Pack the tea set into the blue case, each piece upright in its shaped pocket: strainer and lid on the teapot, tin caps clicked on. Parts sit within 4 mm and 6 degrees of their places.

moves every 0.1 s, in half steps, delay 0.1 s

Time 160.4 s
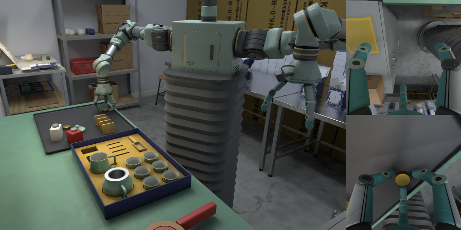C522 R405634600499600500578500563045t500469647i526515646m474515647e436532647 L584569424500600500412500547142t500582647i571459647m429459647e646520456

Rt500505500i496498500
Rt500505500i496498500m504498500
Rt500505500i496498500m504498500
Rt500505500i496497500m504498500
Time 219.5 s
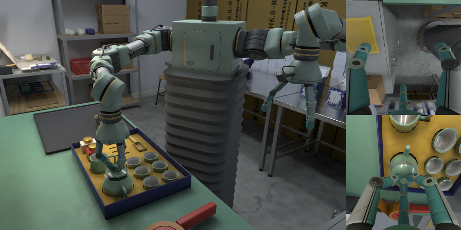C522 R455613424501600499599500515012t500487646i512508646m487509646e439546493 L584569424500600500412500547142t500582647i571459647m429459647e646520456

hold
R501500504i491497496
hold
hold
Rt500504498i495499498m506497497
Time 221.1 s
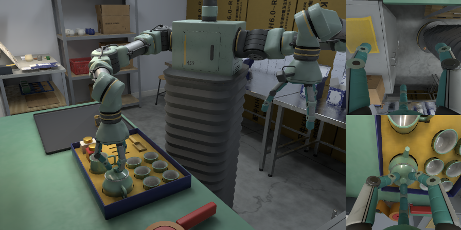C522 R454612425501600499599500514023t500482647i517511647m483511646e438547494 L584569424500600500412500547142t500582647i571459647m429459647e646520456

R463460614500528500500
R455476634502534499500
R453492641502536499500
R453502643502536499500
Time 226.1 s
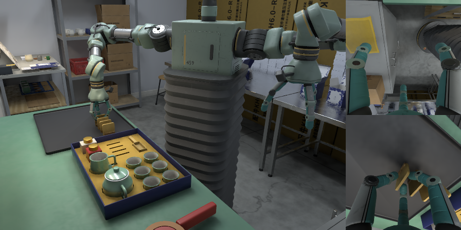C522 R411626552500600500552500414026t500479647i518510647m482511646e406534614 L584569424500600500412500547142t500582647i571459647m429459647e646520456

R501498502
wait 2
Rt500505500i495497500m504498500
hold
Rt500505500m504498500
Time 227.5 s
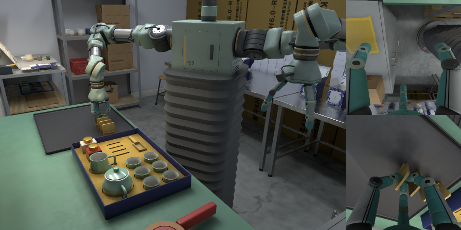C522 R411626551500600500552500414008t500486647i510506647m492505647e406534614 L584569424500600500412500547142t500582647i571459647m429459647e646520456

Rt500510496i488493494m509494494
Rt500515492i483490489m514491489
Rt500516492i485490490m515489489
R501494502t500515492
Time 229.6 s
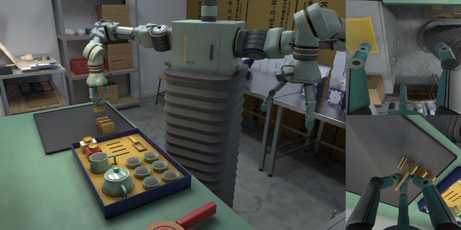C522 R411607551500600500551500414001t500487647i506504645m494504646e408530619 L584568424500600500412500547142t500582647i571459647m429459647e646520456

R545494395501500502500
R554500380
R557506375
R560508375i489489492m511487490
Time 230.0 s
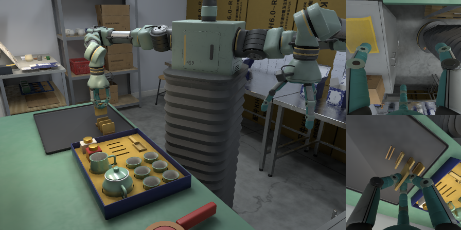C522 R417606535499600500552501414001t500487647i506504645m494504646e401538603 L584569424500600500412500547142t500582647i571459647m429459647e646520456

R563508375500500503500
R565508378e488542336
R568508378
R568508378
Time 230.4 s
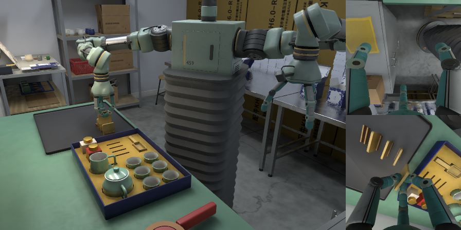C522 R427608515498600501551501414001t500487647i506504645m494503646e396548577 L584569424500600500412500547142t500582647i571459647m429459647e646520456

R568510378
R571512382498500501500i490489492
R570514384
R570520390
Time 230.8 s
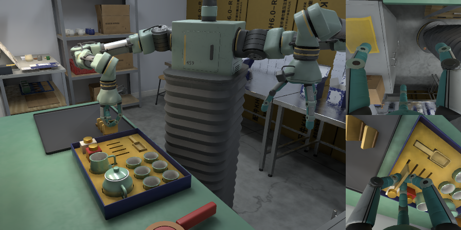C522 R438610494498600501551502414001t500487647i506504645m494503646e399553552 L584569424500600500412500547142t500582647i571459647m429459647e646520456

R566526398t500516491i491489492m510487490
R553532422
R536532449
R518522475
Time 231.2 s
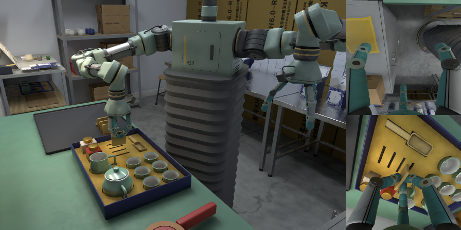C522 R449614477497600501551502414002t500487647i506503645m494503646e406557532 L584569424500600500412500547142t500582647i571459647m429459647e646520456

hold
hold
R500500503i492489493m510487491
hold
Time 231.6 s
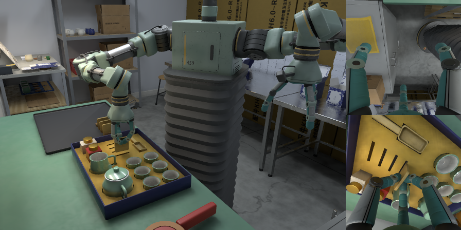C522 R451617474497600500552502414002t500487647i506503645m494503646e409559529 L584569424500600500412500547142t500582647i571459647m429459647e646520456

hold
hold
hold
R497498505
hold
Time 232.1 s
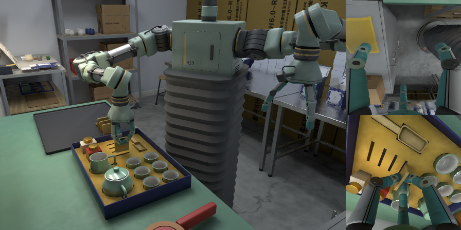C522 R451618473497600500552502414002t500487647i506503645m494503646e409559529 L584569424500600500412500547142t500582647i571459647m429459647e646520456

Rt499517491i493488494m509487492
hold
hold
R500502503
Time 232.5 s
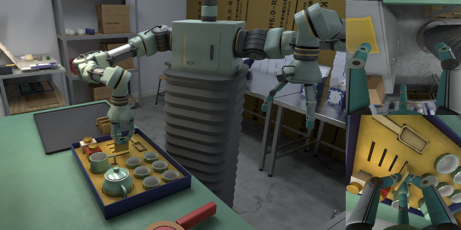C522 R451618474497600500551501414002t500487647i506503645m494503646e409559529 L584569424500600500412500547142t500582647i571459647m429459647e646520456

R500508503
R500510503
hold
hold
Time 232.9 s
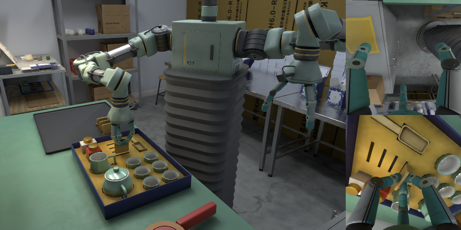C522 R451619474497600500551502414002t500487647i506503645m494503646e409560529 L584569424500600500412500547142t500582647i571459647m429459647e646520456

hold
hold
Rt499517491i494487493m509488492
hold
hold
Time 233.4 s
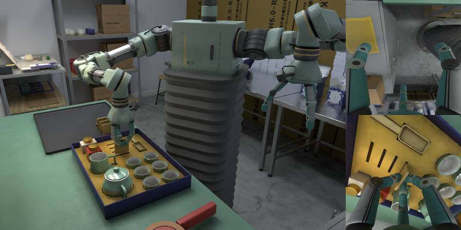C522 R451619474497600500551502414002t500487647i506503645m494503646e409560529 L584569424500600500412500547142t500582647i571459647m429459647e646520456

Rt499518490
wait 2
R500502503
R500504503500498500500
R500508503
R500510503
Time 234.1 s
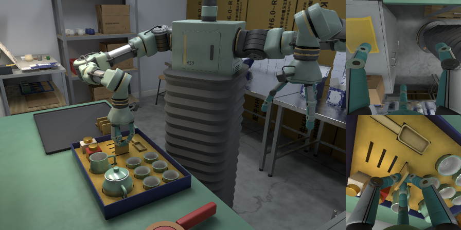C522 R451620474497600500552502415002t500487647i506503645m494503646e409561529 L584569424500600500412500547142t500582647i571459647m429459647e646520456

R500510503
R500510503
hold
hold
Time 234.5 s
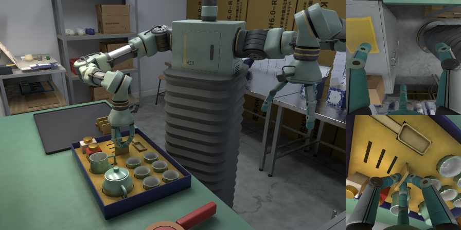C522 R451622474497600500552502415002t500487647i506503645m494503646e409562529 L584569424500600500412500547142t500582647i571459647m429459647e646520456

Rt499518490
Rt499518490
Rt499518490
Rt499518490
R498502504t499518490
R498510504t499518490
R498518504t499518490
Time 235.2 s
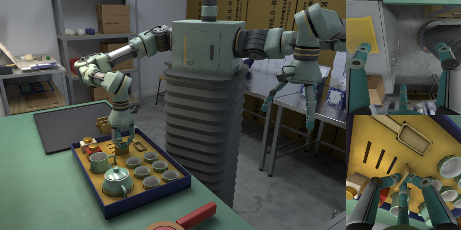C522 R451623474497600500552502415002t500487647i506503645m494503646e409562529 L584569424500600500412500547142t500582647i571459647m429459647e646520456

R500520503t499518490
R500516503t499518490
Rt499518490
Rt499518490
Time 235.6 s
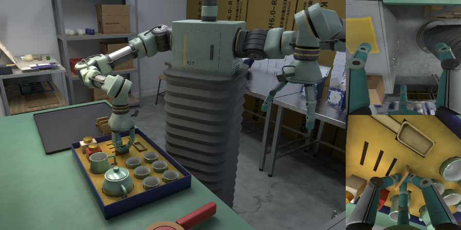C522 R451626474497600500552502415002t500487647i506503645m494503646e410564530 L584569424500600500412500547142t500582647i571459647m429459647e646520456

R500500503t499518490
Rt499518490
Rt499518490
Rt499514493i495491495m508492494
Rt500505498i498497499m503497498
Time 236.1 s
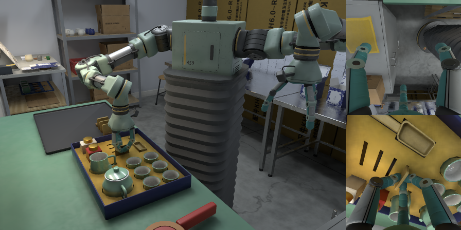C522 R451626474497600500552502415002t500487647i506503645m494503646e410564530 L584569424500600500412500547142t500582647i571459647m429459647e646520456

Rt500499500i501500500m499500500
Rt500498500i502501500m498501500
Rt500497500i503501500m497501500
Rt500496500i504502500m496502500
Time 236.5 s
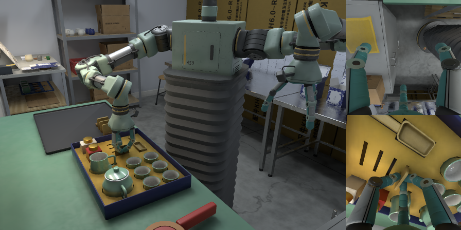C522 R451626474497600500552502415006t500484647i507504646m492504646e410564530 L584569424500600500412500547142t500582647i571459647m429459647e646520456

Rt500494499i509505500m491505500
Rt500497499
Rt500500499i506503501m495503501
Rt500502500
